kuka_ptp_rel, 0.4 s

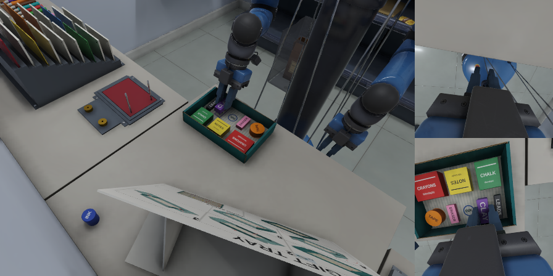R joints -19 -23 136 -6 -97 20, 335 -153 840, 29 -1 -96, -4 -100 0, 23. L joints -5 -39 131 7 -82 1, 235 173 761, 16 -14 -98, -7 -99 13, 19. Torso joints 647. Base. Camera 818 134 1384, -50 -35 -79, -62 79 4

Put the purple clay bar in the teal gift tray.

R: PTP_REL {A1 -0.12, A2 -0.74, A3 -2.19, A4 -0.01, A5 2.94, A6 0.43}
R: GRIP(38.3)
L: PTP_REL {A1 -0.09, A2 -0.02, A3 0.03, A4 -0.03, A5 0.01, A6 0.09}
